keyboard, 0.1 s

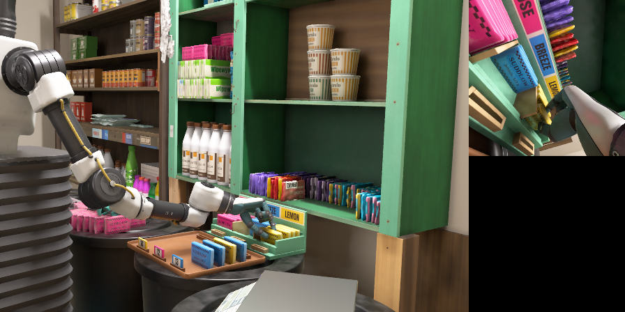R 112 384 1500, 63 73 -26, 72 -43 54, 10, tips 15 29 125, 15 62 125, 6 45 63, -10 42 56, -22 42 50. Base. Camera 1087, 0 11 99, 100 -2 0

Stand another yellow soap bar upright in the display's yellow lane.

> r3 z2 index 1 1 0
